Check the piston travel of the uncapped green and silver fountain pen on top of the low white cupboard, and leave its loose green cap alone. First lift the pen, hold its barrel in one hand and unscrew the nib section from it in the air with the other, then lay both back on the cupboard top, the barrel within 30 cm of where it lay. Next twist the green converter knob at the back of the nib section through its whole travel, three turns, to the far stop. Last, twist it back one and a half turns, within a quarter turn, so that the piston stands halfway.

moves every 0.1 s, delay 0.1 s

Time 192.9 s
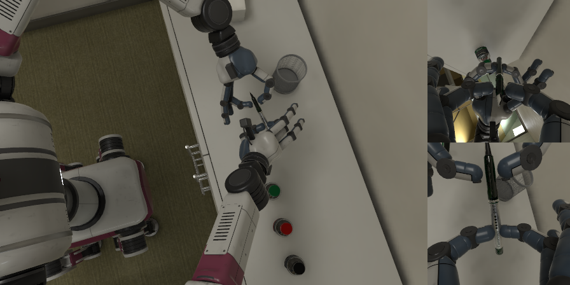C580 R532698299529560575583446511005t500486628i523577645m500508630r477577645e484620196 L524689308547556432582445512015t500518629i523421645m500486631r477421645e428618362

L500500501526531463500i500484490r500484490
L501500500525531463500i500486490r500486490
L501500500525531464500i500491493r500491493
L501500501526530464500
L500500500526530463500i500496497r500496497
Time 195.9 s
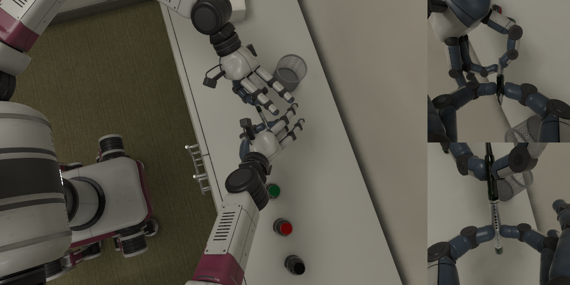C580 R532698299529560575583446511005t500486628i523577645m500508630r477577645e484620196 L524689308548556433454581535005t500514629i523399631m500491630r477399631e424649381

L500500500496495506500t500493497i500506505m500510495r500506505
L500500500491490512500i500506505r500506505
L500500501483480524500i500507505r500507505
L500501501476472534500
L500500500473468539500
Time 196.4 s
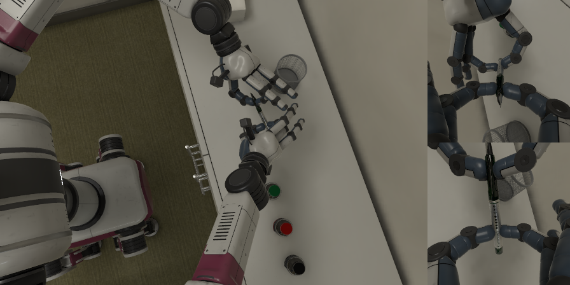C580 R532699299529560574583446511004t500486628i523577645m500508630r477577645e484620196 L524689308548556432429570508004t500513629i523409639m500491630r477409639e424647380

L500500500472467540500i500504502m500510494r500504502e501485495
L500500501472467540500i500504503r500504503
L500501501472467539500i500505503r500505503
L500501500473467539500
L499501500472467540500i500500499r500500499
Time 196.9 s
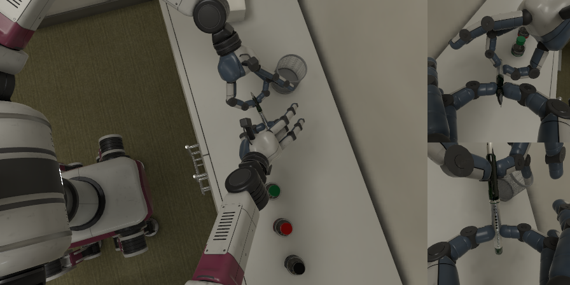C580 R532699299529560574583446511004t500486628i523577645m500508630r477577645e484620196 L524689308548556432421495439004t500513629i523415642m500491630r477415642e425638377

L499500500472467540500i500500499r500500499
L499500500472467540500i500502501r500502501
L499500500472467540500i500505503r500505503
L499500500472468539500e502485490
L500500499472468539500
